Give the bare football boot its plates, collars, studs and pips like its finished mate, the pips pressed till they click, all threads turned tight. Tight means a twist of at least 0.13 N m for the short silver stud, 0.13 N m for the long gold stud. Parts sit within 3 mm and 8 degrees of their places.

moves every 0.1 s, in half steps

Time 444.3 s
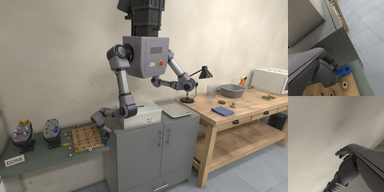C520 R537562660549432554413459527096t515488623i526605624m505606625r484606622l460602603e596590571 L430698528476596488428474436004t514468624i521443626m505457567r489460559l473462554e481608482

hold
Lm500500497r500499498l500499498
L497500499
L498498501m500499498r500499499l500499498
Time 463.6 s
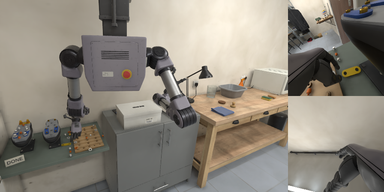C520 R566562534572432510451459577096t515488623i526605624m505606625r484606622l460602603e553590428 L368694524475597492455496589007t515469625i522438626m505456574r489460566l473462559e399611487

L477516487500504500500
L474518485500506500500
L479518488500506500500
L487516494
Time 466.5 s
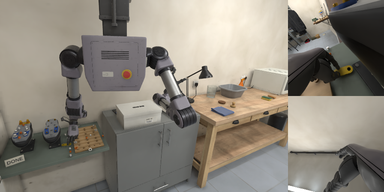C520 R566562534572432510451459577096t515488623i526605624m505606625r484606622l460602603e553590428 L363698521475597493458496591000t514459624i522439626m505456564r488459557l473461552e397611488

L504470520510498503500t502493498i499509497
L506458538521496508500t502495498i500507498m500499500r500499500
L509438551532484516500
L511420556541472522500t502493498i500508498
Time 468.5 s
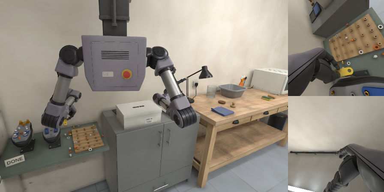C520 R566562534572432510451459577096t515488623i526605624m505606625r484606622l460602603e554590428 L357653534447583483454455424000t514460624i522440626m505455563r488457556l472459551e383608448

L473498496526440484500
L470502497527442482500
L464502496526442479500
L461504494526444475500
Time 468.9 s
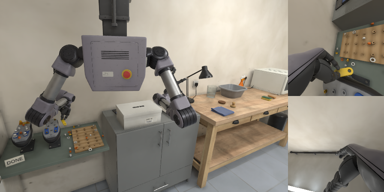C520 R566562534572432510451459577096t515488623i526605624m505606625r484606622l460602603e554590428 L351653533468593480487475404000t514460624i522440626m505455563r488457556l472459550e370600440

L454504498525442472500
L453502497524444469500
L445500498523446467500
L437498501521446466500
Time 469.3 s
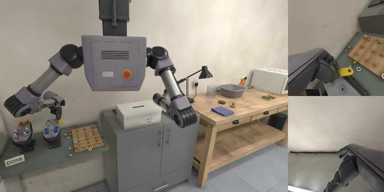C520 R566562534572432510451459577096t515488623i526605624m505606625r484606622l460602603e554590428 L341654533497599489522490403000t514460624i522440626m505455563r488457556l472459550e353584435

L429492506521446466500t503488496i499512496
L426488506520448463500t502492497i499507497
L430488506517458468500t502494498i500506498m500500501r500501501l500501501
L445492509515468478500
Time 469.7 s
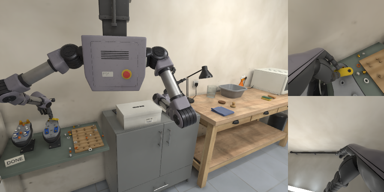C520 R565562534572432510451459577096t515488623i526605624m505606625r484606622l460602603e554590428 L327652535522597506552493415000t514460624i522439626m505455563r488457556l472460551e339567438

L463502507510480489500m500501502l500501502
L478508505504488495500r500500501
L488508503
hold
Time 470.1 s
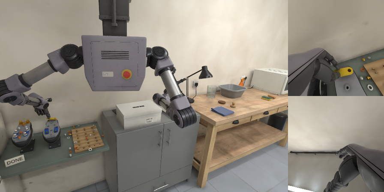C520 R566562534572432510451459577096t515488623i526605624m505606625r484606622l460602603e553590428 L323653536525596511558494419000t514460624i522439626m505456565r488458557l472461553e339568439

hold
hold
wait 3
L498504499507500490500
L495508497514500480500
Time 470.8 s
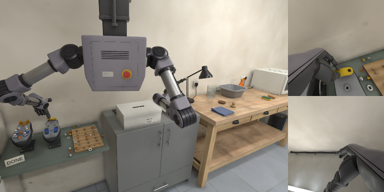C520 R566562534572432510451459577096t515488623i526605624m505606625r484606622l460602603e553590428 L323653536527595512558494419000t514460624i522439626m505456565r488458557l472461553e339568439

L491508496516500477500
L490508497515500478500
L494508499509498486500t501493498i499507498
L497506501503498495500t501492497i499509497l500500499
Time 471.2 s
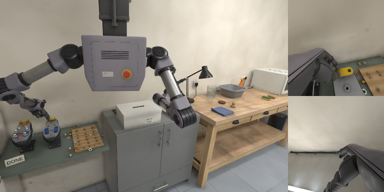C520 R565562534572432510451459577096t515488623i526605624m505606625r484606622l460602603e553590428 L322655536541589522558494418000t514460624i522439626m505456565r488458557l472461553e338566440

L500508500t501493498i499507498m500499499r500500499
L500508500t502494498
L501510498m500500501r500501500
L500510500r500500501l500500501
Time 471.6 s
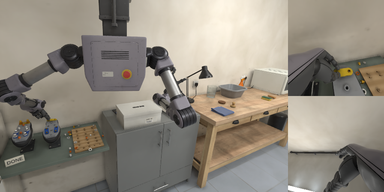C520 R565562534572432510451459577096t515488623i526605624m505606625r484606622l460602603e553590428 L322656536541588522558493419000t514460624i522440626m505455564r488458557l472461552e339568440

L500508500
L500508500
hold
hold
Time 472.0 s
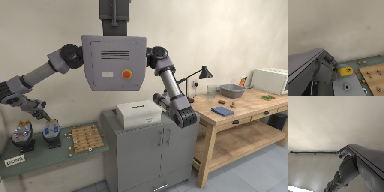C520 R565562534572432510451459577096t515488623i526605624m505606625r484606622l460602603e553590428 L322658536541588522558493419000t515460624i522440626m505456565r488458558l472461553e340570440

Lt501493498
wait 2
Lt501495498i500505498r500501501
Lt501500500i500503499m500501504r500501504l500501503
Lt501506500i500500499m500501507r500502507l501502506
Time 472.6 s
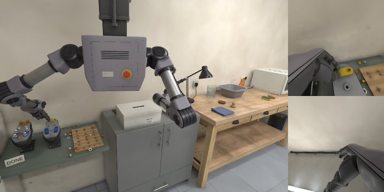C520 R566562534572432510451459577096t515488623i526605624m505606625r484606622l460602603e553590428 L322658536541589522558493419000t515461624i522440626m505456566r488459559l473461553e340570440

Lt500507500i500499500m500501508r500502507
Lt500507500m500500505r500501504l500501504
Lt500503500
hold
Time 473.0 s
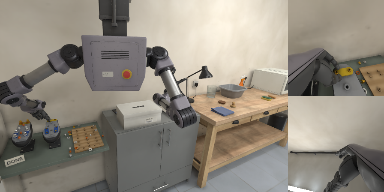C520 R565562534572432510451459577096t515488623i526605624m505606625r484606622l460602603e553590428 L322658536541588522558493419005t515468624i522439626m505457574r489460566l473463560e340570440

L500498500
L498494499
L498488499
L500482500
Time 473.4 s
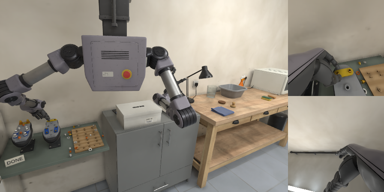C520 R565562534572432510451459577096t515488623i526605624m505606625r484606622l460602603e554590428 L322656536541589522558493419005t515468624i522439626m505457574r489460566l473463560e339568440

L504476500499502502500
L512474497498502504500
L524472496497502505500
L538476494497502507500
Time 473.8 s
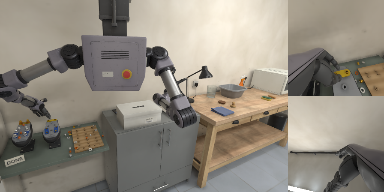C520 R565562534572432510451459577096t515488623i526605624m505606625r484606622l460602603e554590428 L325651535538590519557494418005t515468624i522439626m505457574r489460566l473463560e336561439

L554480495496502509500
L576488490494502513500
L597496487492502516500
L610506484490500520500
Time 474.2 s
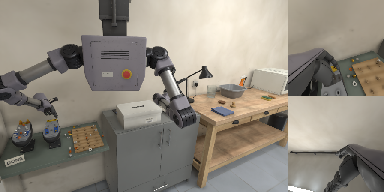C520 R565562534572432510451459577096t515488623i526605624m505606625r484606622l460602603e553590428 L342649532528595514557496418005t515468624i522439626m505457574r489460566l473463560e338563434

L611518482490500522500
L606534482489500519500
L600550482489500519500
L589566481489500519500
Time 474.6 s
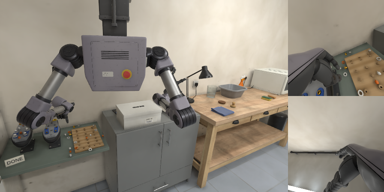C520 R566562534572432510451459577096t515488623i526605624m505606625r484606622l460602603e553590428 L363657528513599507558498418006t515468624i522439626m505457574r489460566l473463560e373594424

L574582480490498517500
L557596479490498515500
L535606479494498513500
L514602480496498509500
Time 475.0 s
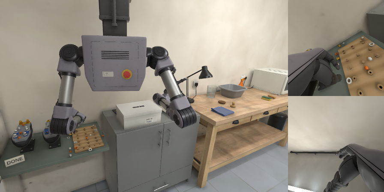C520 R566562534572432510451459577096t515488623i526605624m505606625r484606622l460602603e553590428 L373678524502600501559499419006t515468624i522439626m505457574r489460566l473463560e404605428

L501580485497500505500
L494556490
L492536494
L493520497
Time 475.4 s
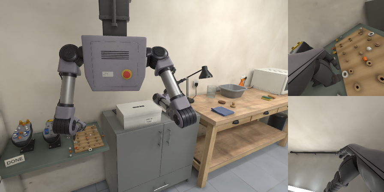C520 R566562534572432510451459577096t515488623i526605624m505606625r484606622l460602603e553590428 L372689522501600500559500419006t515468624i522439626m505457574r489460566l473463560e406607431

hold
hold
L500500500
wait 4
L503508504
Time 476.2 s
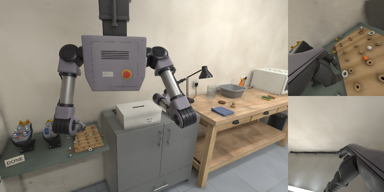C520 R566562534572432510451459577096t515488623i526605624m505606625r484606622l460602603e553590428 L372690522501600500559500419006t515468624i522439626m505457574r489460566l473463560e406607431

L506518505501500503500
L508524506
L507522503
L503518504
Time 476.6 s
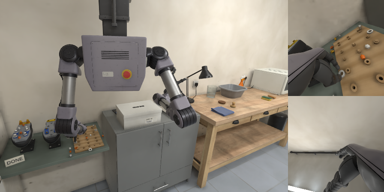C520 R566562534572432510451459577096t515488623i526605624m505606625r484606622l460602603e553590428 L373694523499600500559501419006t515468624i522439626m505457574r489460566l473463560e407608434

L501514503
L500512500
L498508499
L498504499
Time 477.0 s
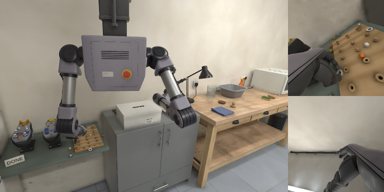C520 R566562534572432510451459577096t515488623i526605624m505606625r484606622l460602603e553590428 L373697523499600500559501419006t515468624i522439626m505457574r489460566l473463560e407609435

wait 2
Li500503500
Li500505500
Lt500498500i500502500
Lt500493498i499506497m500500499r500500499l500499499
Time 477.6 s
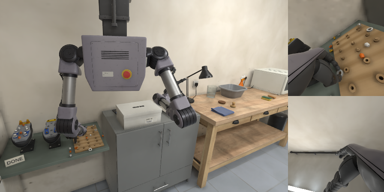C520 R565562534572432510451459577096t515488623i526605624m505606625r484606622l460602603e553590428 L373697523499600501559501419005t515468624i522441626m505457574r489460566l473463560e407609435

Lm500500497r500500497l500500498
Lt500492498i499507498l500500497
Lt501494499i500505499m500500497r500500497
Lt501493498i500506498m500500497r500500497l500500498
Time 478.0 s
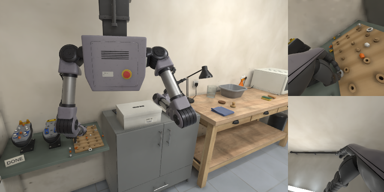C520 R565562534572432510451459577096t515488623i526605624m505606625r484606622l460602603e553590428 L373697523499600501559501419000t515464623i521444624m505457571r489460563l473463557e407609435

Lt501492498i500507498m500500497l500500498
L501502498t501491497i499508497m500500497r500499498l500500498
L501498498t501490497i499509496m500500497r500499498l500500498
L501494498t501489496i499510495m500500497r500499498l500499498
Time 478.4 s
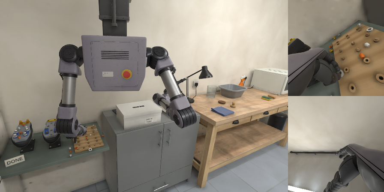C520 R565562534572432510451459577096t515488623i526605624m505606625r484606622l460602603e553590428 L373696523499600501559501419000t515463623i521445625m505456567r489460560l473463555e407609435

L500486500
L501472503500498500500i499510496m500499498r500499498l500499498
L503454504502496501500
L504428502502490501500
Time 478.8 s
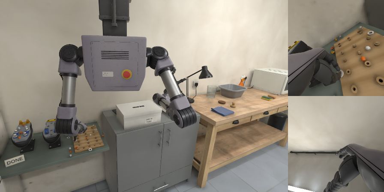C520 R565562534572432510451459577096t515488623i526605624m505606625r484606622l460602603e553590428 L374691523499600501560501420000t515463623i521444624m505456564r488458557l473461552e408608432

L504402497500486500500m500499498r500499499l500499499
L500388491500480496500
L494384484499476493500
L484388477495466491500
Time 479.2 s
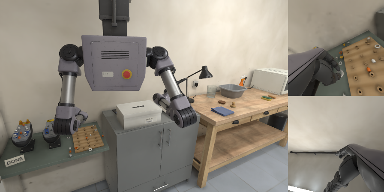C520 R566562534572432510451459577096t515488623i526605624m505606625r484606622l460602603e554590428 L374668521502600501570500429000t515463623i521444625m505455562r488457556l472460551e409604425

L472394471493454488500
L458418473494446490500
L442446477494440495500
L433472483496436500500
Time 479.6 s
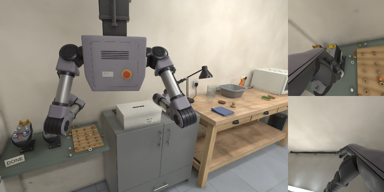C520 R566562534572432510451459577096t515488623i526605624m505606625r484606622l460602603e554590428 L366650515509600500591492460000t515463623i521444625m505455562r488457556l472460551e398603425

L421490489497434507500
L426504493499442511500
L440512496499454511500
L459516493500468509500
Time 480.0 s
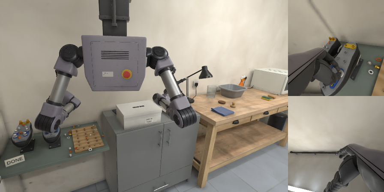C520 R565562534572432510451459577096t515488623i526605624m505606625r484606622l460602603e554590428 L351650513503600502600497501000t515463623i521444625m505455562r488457556l472460551e386603431

L478514496499480506500
L489512495501488503500
hold
L498502499499498502500
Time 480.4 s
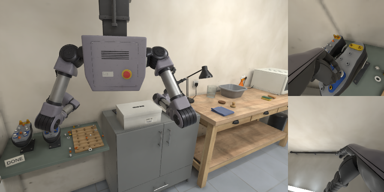C520 R566562534572432510451459577096t515488623i526605624m505606625r484606622l460602603e553590428 L348653513501600503599499511000t515463623i521444625m505455562r488457556l472460551e385604433

hold
L500500500500500500500
hold
L500500500
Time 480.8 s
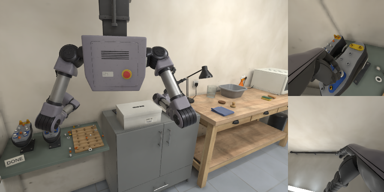C520 R565562534572432510451459577096t515488623i526605624m505606625r484606622l460602603e553590428 L347653512500600502599500511000t515463623i521444625m505455562r488457556l472460551e385604433

hold
hold
hold
L500506500497500501500
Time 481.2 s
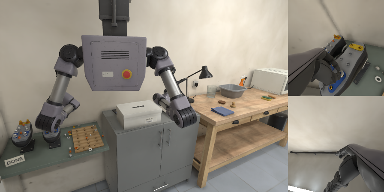C520 R566562534572432510451459577096t515488623i526605624m505606625r484606622l460602603e553590428 L348653513500600502599500511000t515463623i521444625m505455562r488457556l472460551e386604433

L501512503
L501512503
L500508500
L499506497
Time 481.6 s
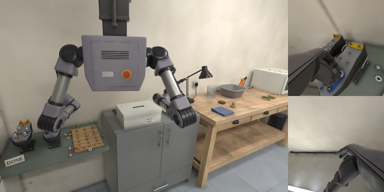C520 R565562534572432510451459577096t515488623i526605624m505606625r484606622l460602603e553590428 L348655513500600501599500511000t515463623i521444625m505455562r488457556l472460551e387605434

L500506500
L500508500
L500508500
hold
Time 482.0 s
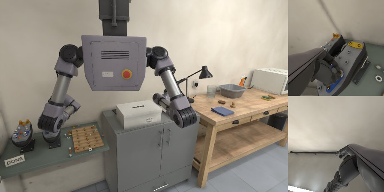C520 R565562534572432510451459577096t515488623i526605624m505606625r484606622l460602603e553590428 L348656513500600501599500511000t514463623i521444625m505455562r488457556l472460551e388605434

hold
hold
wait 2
Lt502491497i499509496m500501501
Lt502497499i500504498m500501505r500501504l500501503
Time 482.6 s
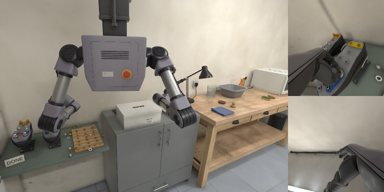C520 R565562534572432510451459577096t515488623i526605624m505606625r484606622l460602603e553590428 L348656513500600501599500511000t514463623i521444625m505455563r488457556l472460551e388605434

Lt501503501i500497501m500501508r500500506l501502507
Lt501505501i501495501m500499508r500502508l500501506
Lt500506501i500494501m500500506r500502506l500501505
L500498500t500503501i500497501m500501504
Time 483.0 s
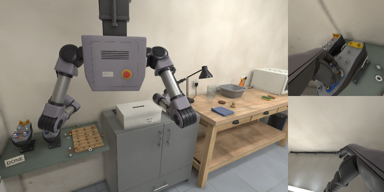C520 R566562534572432510451459577096t515488623i526605624m505606625r484606622l460602603e553590428 L348656513500600501599500511006t515468624i522439625m505456573r489460565l473462559e388605434

L500494500i500499500
L500488500
L501482512500504500500
L501472529500510500500
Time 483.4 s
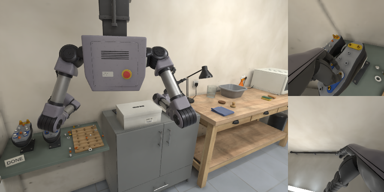C520 R565562534572432510451459577096t515488623i526605624m505606625r484606622l460602603e553590428 L348653514500600501600500509006t515468625i522439625m505457574r489460566l473463559e387605435

L509470555499518497500
L516478581500528496500
L521496599500534496500
L514516600501534498500
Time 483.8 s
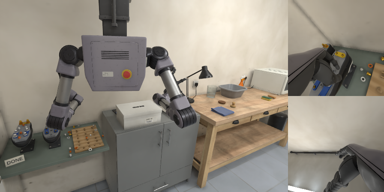C520 R566562534572432510451459577096t515488623i526605624m505606625r484606622l460602603e553590428 L351650532503600500599497489006t515468625i522439625m505457574r489460566l473463559e390610447

L506534598500530500500
L499550595502526501500
L494564586503522504500
L489576574503520504500
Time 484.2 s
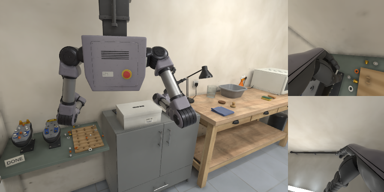C520 R565562534572432510451459577096t515488623i526605624m505606625r484606622l460602603e553590428 L351662551501600500595499470006t515468625i522439625m505457574r489460566l473463559e395613463

L484584561501516503500
L478592550501514503500
L481586535501510503500
L484572519502506501500
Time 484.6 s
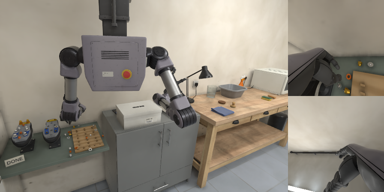C520 R565562534572432510451459577096t515488623i526605624m505606625r484606622l460602603e553590428 L347680561500600499592500461005t515468625i522439625m505457574r489460566l473463559e395613475

L488550507502504501500
L491534500
L496520500
hold
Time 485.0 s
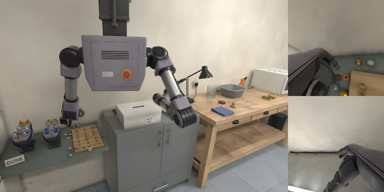C520 R566562534572432510451459577096t515488623i526605624m505606625r484606622l460602603e553590428 L345686562500600500592500460006t515468625i522439625m505457574r489460566l473463559e395612479

L499502497
hold
hold
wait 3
L500522500
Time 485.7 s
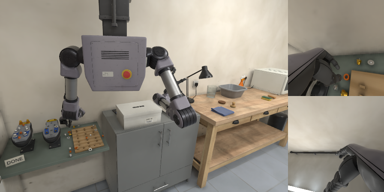C520 R566562534572432510451459577096t515488623i526605624m505606625r484606622l460602603e553590428 L345686562500600500592500460006t515468625i522439625m505457574r489460566l473463559e395612479

L500542500
L501552503
L501548503
L500536500
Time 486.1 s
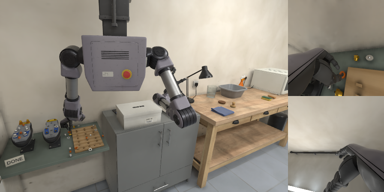C520 R566562534572432510451459577096t515488623i526605624m505606625r484606622l460602603e553590428 L345696562500600500592500460005t515468625i522439625m505457574r489460566l473463559e395612484

L501522498
L500510500
L500506500500502500500
L500504500
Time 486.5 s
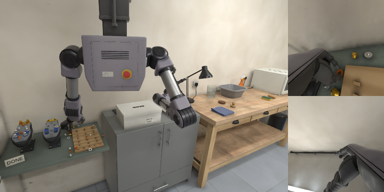C520 R566562534572432510451459577096t515488623i526605624m505606625r484606622l460602603e553590428 L345699562500600500592500460005t515468625i522439625m505457574r489460566l473463559e395611486

hold
hold
hold
Lt500500499
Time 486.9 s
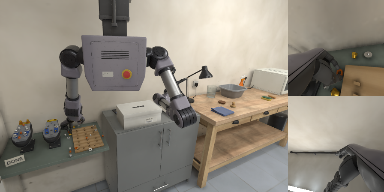C520 R565562534572432510451459577096t515488623i526605624m505606625r484606622l460602603e553590428 L345699562500600500591500459005t515468624i522438625m505457574r489460566l473463559e395611486

Lt501494498i500504499
Lt501491498i500507498m500500498r500500498l500499498
Lm500500497r500500497l500500498
Lm500500497r500500497l500500497
Lt500495498i499505498m500500497r500500497
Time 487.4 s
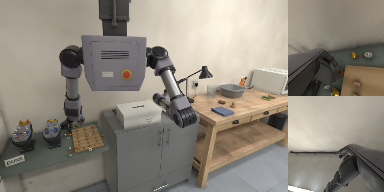C520 R565562534572432510451459577096t515488623i526605624m505606625r484606622l460602603e553590428 L345699562500600500591500459000t516462623i521442624m505457571r489460563l473462557e395611486

Lt500494498m500500497r500500497l500500498
Lt501493498i500507498m500500497r500500497l500500498
L500500500t501491497i499508497m500500497r500499497l500500498
L500498500i499509497m500500497l500499498
